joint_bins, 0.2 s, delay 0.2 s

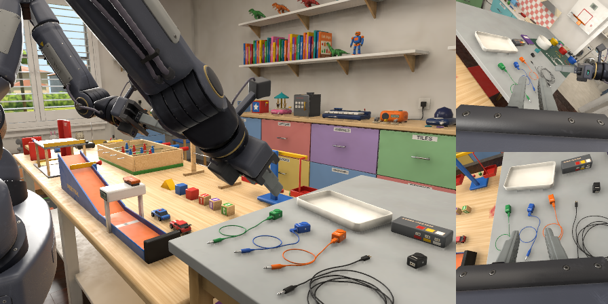R joints 36 14 18 125 99 11 51, 487 -265 148, 71 26 -65, 19 -96 -19, 41. L joints 3 21 5 136 119 44 40, 434 33 211, 57 -77 -27, -61 -62 49, 19. Torso joints 449. Camera 165 -693 304, 50 84 -19, 86 -51 -2

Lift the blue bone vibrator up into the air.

85 150 106 104 138 93 146 94 121 137 134 118 137 114 146 44 128
